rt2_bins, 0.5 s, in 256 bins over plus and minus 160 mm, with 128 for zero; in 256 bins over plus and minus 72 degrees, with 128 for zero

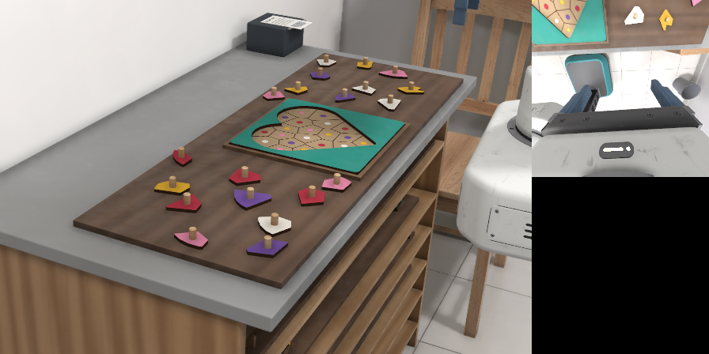R 278 -360 237, 0 0 -100, -1 -100 0, 110. Camera 41 1165 617, 33 -84 -44, -92 -39 4

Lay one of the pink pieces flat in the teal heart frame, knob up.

0 211 199 90 128 128 126 0
